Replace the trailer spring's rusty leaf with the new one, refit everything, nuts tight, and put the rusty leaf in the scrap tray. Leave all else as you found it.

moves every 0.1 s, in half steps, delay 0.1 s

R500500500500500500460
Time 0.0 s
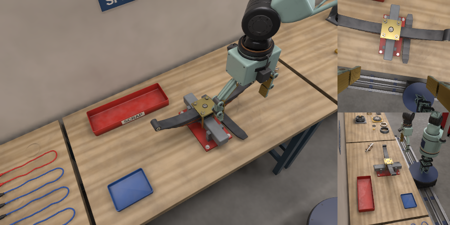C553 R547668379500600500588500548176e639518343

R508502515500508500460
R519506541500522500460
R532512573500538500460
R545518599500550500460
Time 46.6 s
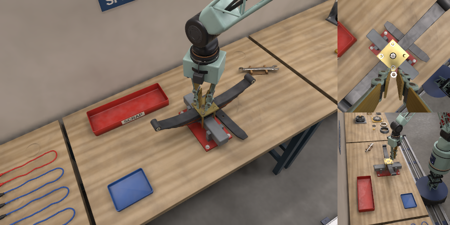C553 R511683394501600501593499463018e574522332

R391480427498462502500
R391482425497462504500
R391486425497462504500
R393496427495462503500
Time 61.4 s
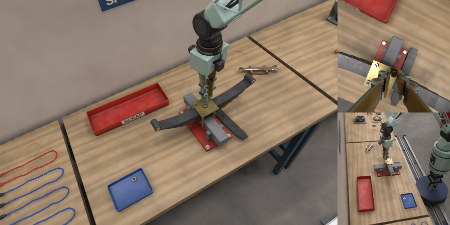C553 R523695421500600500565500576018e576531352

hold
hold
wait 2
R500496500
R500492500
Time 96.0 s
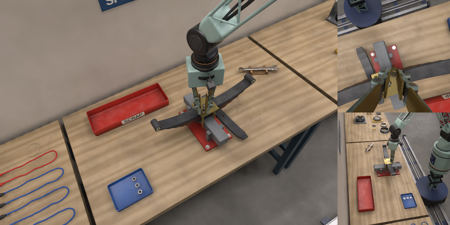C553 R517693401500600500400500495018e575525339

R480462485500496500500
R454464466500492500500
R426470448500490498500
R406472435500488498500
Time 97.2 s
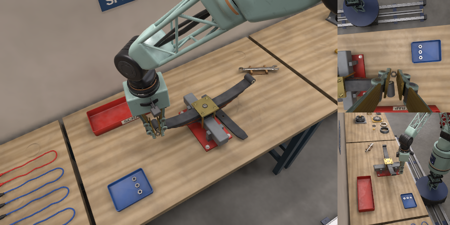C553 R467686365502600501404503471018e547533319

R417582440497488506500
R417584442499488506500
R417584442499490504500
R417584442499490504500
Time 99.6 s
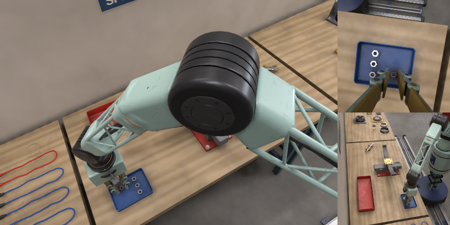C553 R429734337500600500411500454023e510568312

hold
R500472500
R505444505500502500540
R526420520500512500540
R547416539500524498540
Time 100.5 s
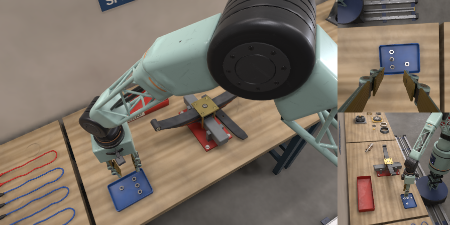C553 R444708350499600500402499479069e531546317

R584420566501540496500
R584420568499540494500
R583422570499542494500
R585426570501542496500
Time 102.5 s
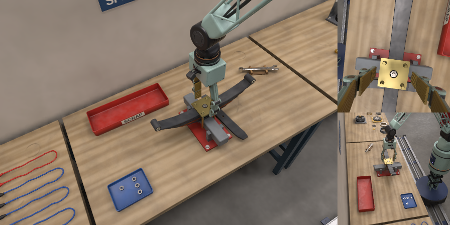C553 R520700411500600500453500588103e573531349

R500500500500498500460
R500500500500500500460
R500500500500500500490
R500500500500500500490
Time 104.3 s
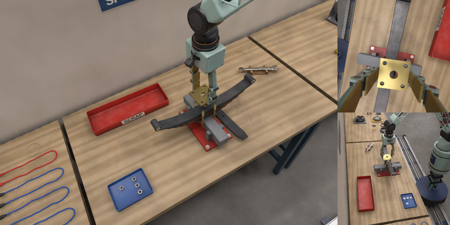C553 R517686417500600500444500583085e577527345

R455514605502454500500
R453526607504454503500
R456536601505456505500
R458552597505458505500
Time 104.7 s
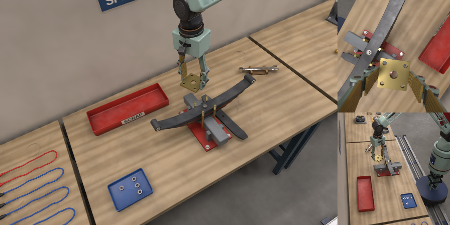C553 R507691441502600497417503556085e567545364

R461562594506460503500
R462568590506462503500
R463572582505464505500
R471572563505472505500
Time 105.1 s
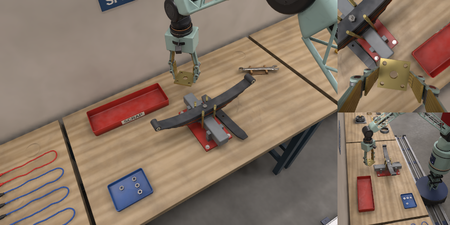C553 R499705460502600497405503530085e560566379

R482576542505482505500
R491588521506490503500
R497594508
R500582500
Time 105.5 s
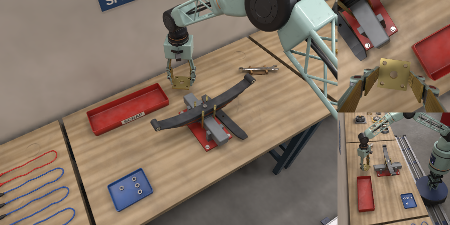C553 R496724467501600499402501521085e555579386

R502556498
R500536498
R500528498
R500518498
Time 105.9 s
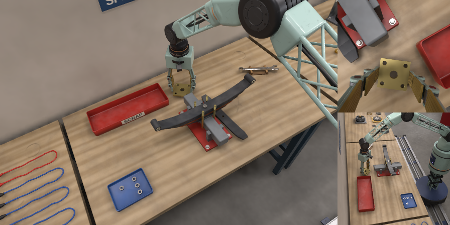C553 R496734466501600499402501521085e554584388

R500508500502500500518
R500502500
hold
hold
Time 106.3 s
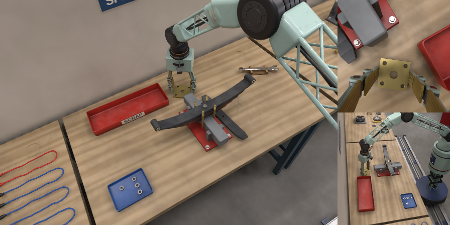C553 R496735466500600500402500521100e554584388

hold
hold
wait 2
R500476500
R500446500
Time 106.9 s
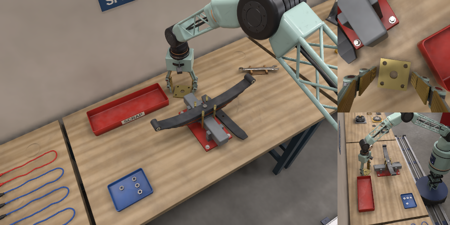C553 R496734466500600500402500521103e554583387

R503412494
R506396489498500500460
R515390466498502500460
R524396445498504500460
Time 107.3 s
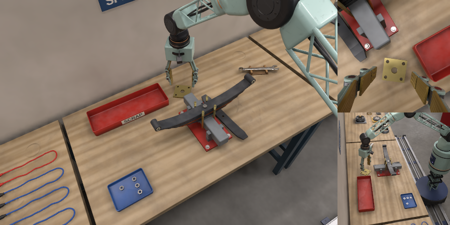C553 R498713463500600501402500521089e559569380

R533408424498504500460
R536418416498504498460
R539424408496504497462
R540432402
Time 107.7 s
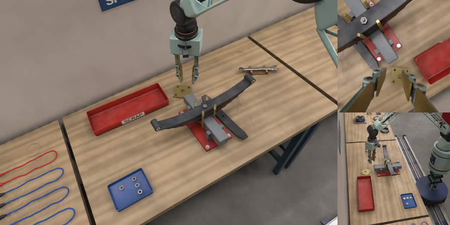C553 R505695445499600502403498524031e567546365

R544452397494504497500
R547470391495506495500
R547488391
R545498395494504497500
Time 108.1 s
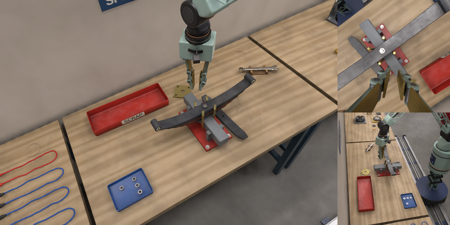C553 R515687423499600502404499527022e575530349

R533516422
R521530450494502497500
R507542479
R503542492
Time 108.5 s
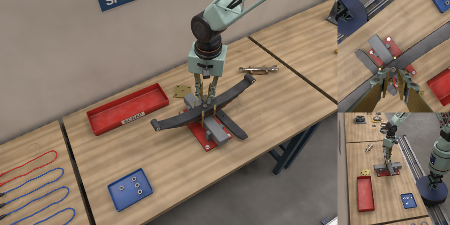C553 R520693411499600501404499529022e576527345

R500538500
R500532500
R500518500
hold
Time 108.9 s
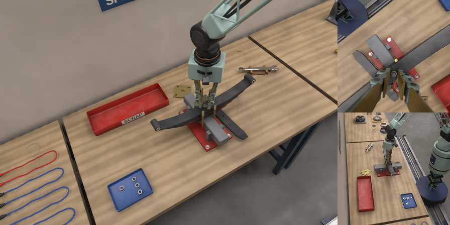C553 R520699411500600500404500529022e574530348

hold
hold
R505500511
R507500521
R513500522
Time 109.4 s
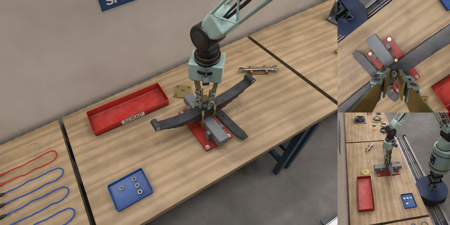C553 R520699412500600500404500529022e574531349

R513500508
R502500472
R488500442
R479500447
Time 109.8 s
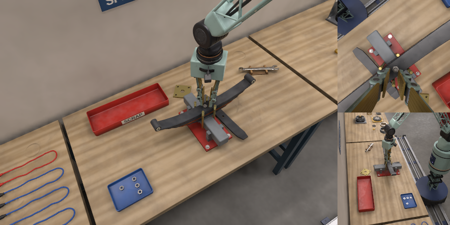C553 R521699411499600501404499529024e575529347

R480500485
R493502533
R514500560
R522500549
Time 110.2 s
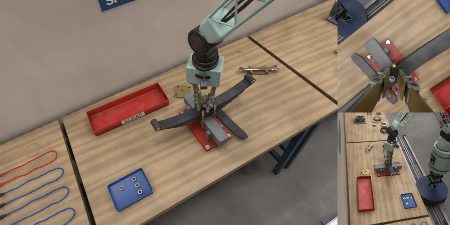C553 R519699411501600500404501529023e573531349

R521500511
R507498465
R488500440
R479502449
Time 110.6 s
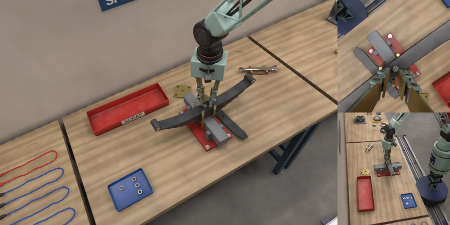C553 R521699411499600500404499529024e574529347

R480500485
R493502535496500497500
R512500562
R522500549
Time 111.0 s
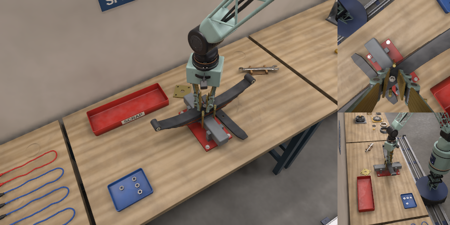C553 R519699411501600500404501529024e573531349

R521502511
R505500462
R486500438
R478500451
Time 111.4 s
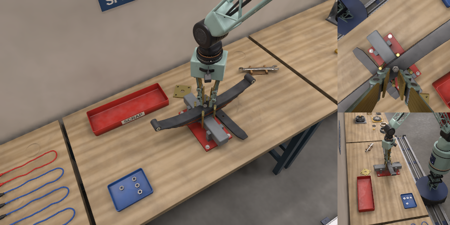C553 R521699411499600500404499530024e574529347

R481500489
R495500536
R512500560
R522500549
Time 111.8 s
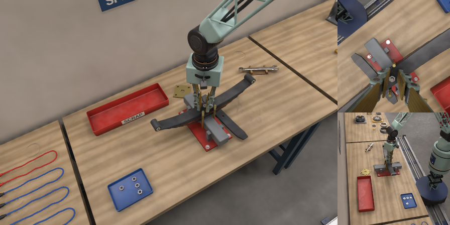C553 R519699411501600500404501529024e573531349

R521502511
R507500465
R488498440
R480500451
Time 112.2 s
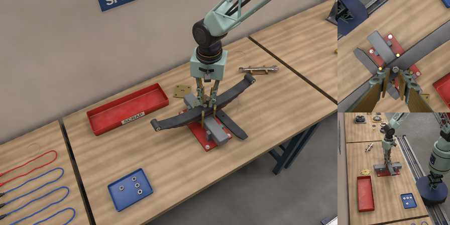C553 R521699411499600500404499530024e574529347

R480500487
R493500535
R514500560
R522500549
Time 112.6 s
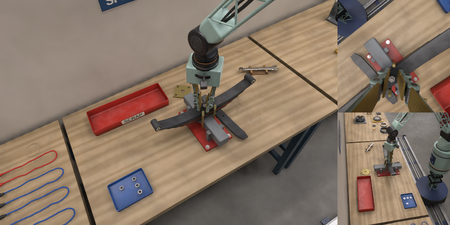C553 R519699410501600500404501529024e573531349

R521502511
R505498462
R488500438
R480500451
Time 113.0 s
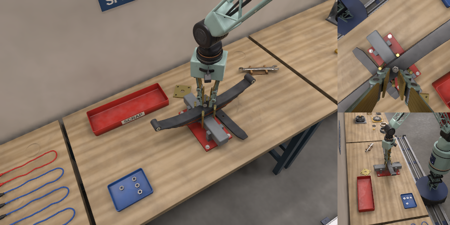C553 R521699411499600500404499529024e574529347

R479500489
R495500536
R514500560
R521500551
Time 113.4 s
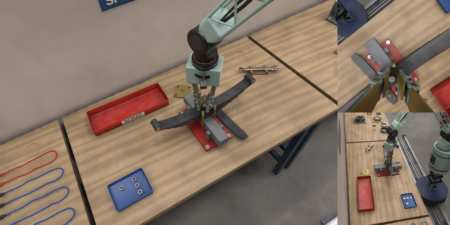C553 R519699411501600500404501529023e573531349

R519500511
R505498462
R490500438
R491500446
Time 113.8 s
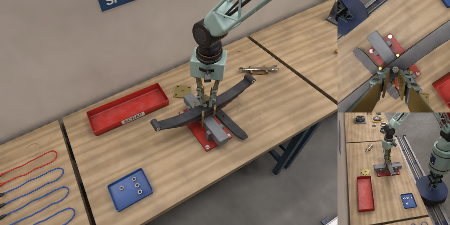C553 R521699411499600500404499529024e574529347

R502500474
hold
hold
R494502503
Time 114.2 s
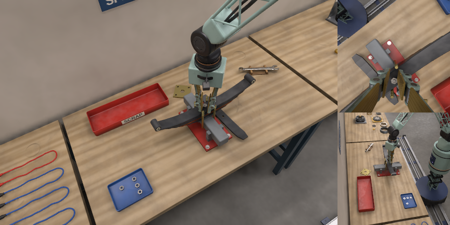C553 R519699406499600501404499529024e574528345

R485502510
R495502538
R512500560
R522500549
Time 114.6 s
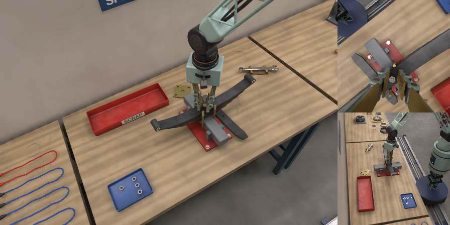C553 R519699411501600499404502529023e573532350

R521500509
R507498463
R488500438
R480500451
